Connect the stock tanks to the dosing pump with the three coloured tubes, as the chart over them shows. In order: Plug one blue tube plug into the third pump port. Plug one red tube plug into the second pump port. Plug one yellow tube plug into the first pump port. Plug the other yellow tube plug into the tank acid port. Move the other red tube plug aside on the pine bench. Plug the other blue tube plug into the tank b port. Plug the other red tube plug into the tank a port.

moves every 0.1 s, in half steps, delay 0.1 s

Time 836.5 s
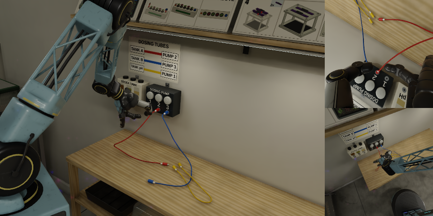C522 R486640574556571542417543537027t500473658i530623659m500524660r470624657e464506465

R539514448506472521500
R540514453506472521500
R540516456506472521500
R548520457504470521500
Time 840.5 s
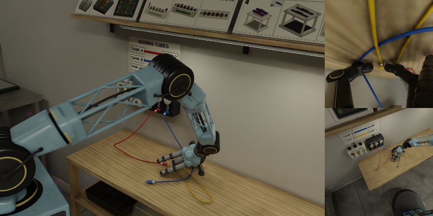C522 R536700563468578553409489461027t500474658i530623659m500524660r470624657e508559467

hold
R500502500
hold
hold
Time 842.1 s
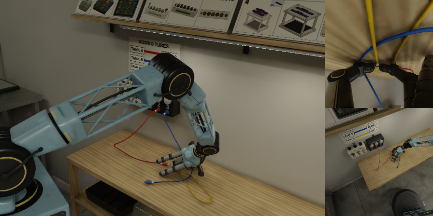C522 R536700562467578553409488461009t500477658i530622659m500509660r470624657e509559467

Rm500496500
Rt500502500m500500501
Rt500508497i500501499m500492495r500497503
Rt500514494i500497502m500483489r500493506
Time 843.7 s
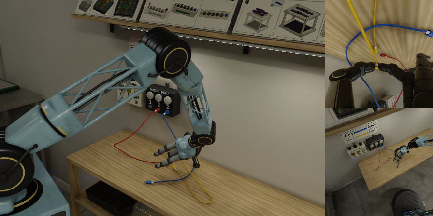C522 R527673550468578553408489462006t500479659i530605672m500509662r470598675e501535455

R485380504500504500500t500515491i500499501m500477484r500501499e441416485
R474382515500510498500t500517490i500497502m500475482r500500499e431414486
R452394530500524496500t500518489i500495503m500474481r500498501e421412486
R428414546501536494500i500500499r500497501
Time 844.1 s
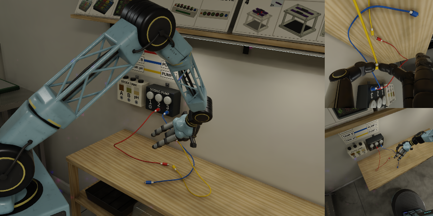C522 R519650555478579558404491475006t500479660i530602674m500509661r470598675e487516451

R411436556501544492500i500501499r500496501
R406454559501548490500i500499500r500497501
R404466559499550488500i500495502
R404472557497550488500
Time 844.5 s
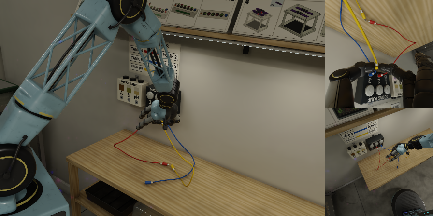C522 R502641566501579562400497506006t500479660i530601673m500509661r470595676e468501452

R411474552497544490500i500495502
R422476547497540492500i500495502e440484533
R430480546495538489500e445492540
R434488544494536485500e447502554
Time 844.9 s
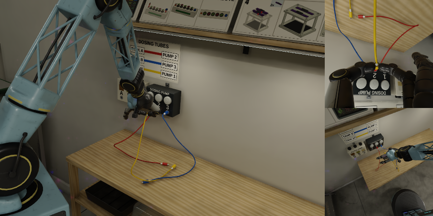C522 R485635576526579556407504537006t500479660i530595676m500509661r470595676e454497459

R434492548492534483500
R446504546487530476500
R461520540480524467500
R480536534475516461500
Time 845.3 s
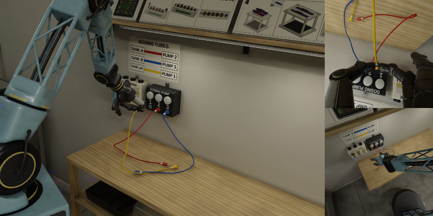C522 R474636585550577540420524555006t500479660i530594676m500509661r470595676e444502474

R497546528471508458500
R516546532469502458500
R531542542471500460500
R540532553476500467500
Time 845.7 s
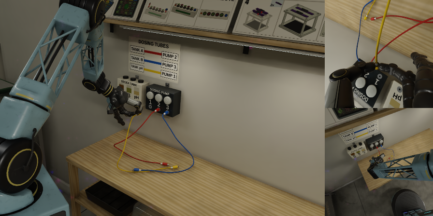C522 R477645592572565522434557549006t500479660i530594676m500509661r470595676e439518495

R545520560481500472500
R542508553488498480500e498560548
R531502542493498489500e505542529
R519498525497498494500e504524517
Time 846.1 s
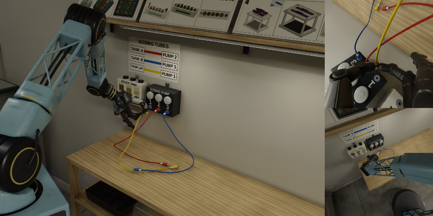C522 R485647602581557515443570542006t500479660i530594676m500509662r470595676e438530506

R509498511t500516490m500476483r500499500
Rt500512493i500497501m500481488r500497501
Rt500509494m500486491
Ri500499501r500499501
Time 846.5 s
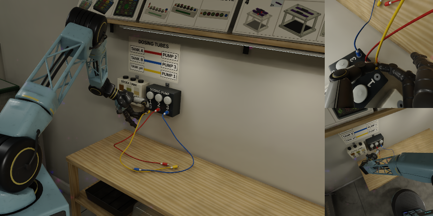C522 R486647604582555516444572541006t500479660i530592677m500509662r470592677e438531507

Ri500501500r500501500
hold
hold
R497496506
R494488515498500502500
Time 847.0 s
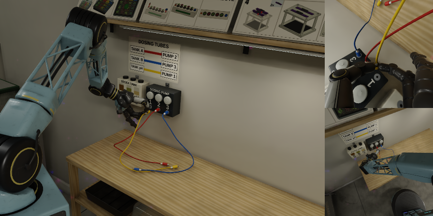C522 R486646605582555516443572541006t500479659i530593677m500509662r470593677e438531507

R491484523496500503500
R493484525496500502500
R499488522498500502500
R506494519
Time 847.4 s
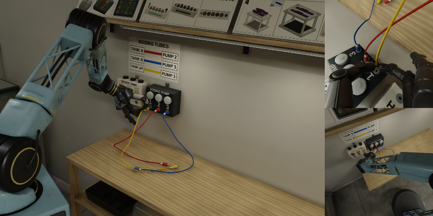C522 R484644609581557514442572539006t500479659i530593677m500509662r470593677e437533508

R508498513
R507500509
R505500507
R505500505
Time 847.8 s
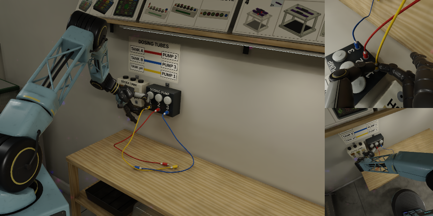C522 R486643612581557514442572539007t500479659i530593677m500509662r470593677e438535509

R507500507t500510495i500501499m500484490r500501499
R507500507t500512494m500482488
R507500507t500513493m500480486
R509500509t500515492m500478484r500501500
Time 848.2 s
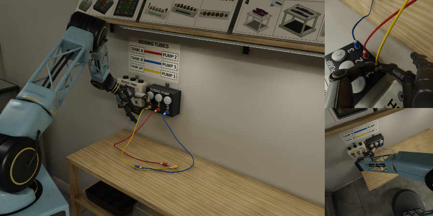C522 R486643612581557514442571539007t500479659i530594676m500509662r470594676e438535510

R511500509t500516491m500476482
R511502509t500518490m500474480
R511502509498498500500
R509500509
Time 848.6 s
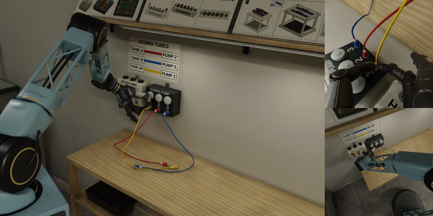C522 R487643613581557514442572539007t500479659i530594676m500509661r470595676e438536510

R505500505
R500500500
R498500498
hold
